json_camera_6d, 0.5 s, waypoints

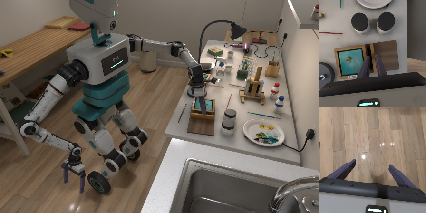R -530 489 1407, -15 93 33, -85 -30 43, 128. L 257 20 1328, 26 80 54, -21 59 -78, 21. Base. Camera 1651, -2 -80 -60
{"right": {"position": [-0.530, 0.489, 1.407], "rotation": [-0.500, 0.218, -0.838, -0.852, -0.297, 0.432], "gripper": 0.128}, "left": {"position": [0.257, 0.020, 1.328], "rotation": [0.943, -0.088, -0.322, -0.210, 0.593, -0.778], "gripper": 0.021}, "base": [0.000, 0.000, 0.000]}

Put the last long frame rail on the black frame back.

{"right": {"position": [-0.530, 0.489, 1.407], "rotation": [-0.500, 0.218, -0.838, -0.852, -0.297, 0.431], "gripper": 0.128}, "left": {"position": [0.261, 0.041, 1.342], "rotation": [0.942, -0.089, -0.323, -0.211, 0.592, -0.778], "gripper": 0.021}, "base": [0.000, 0.000, 0.000]}
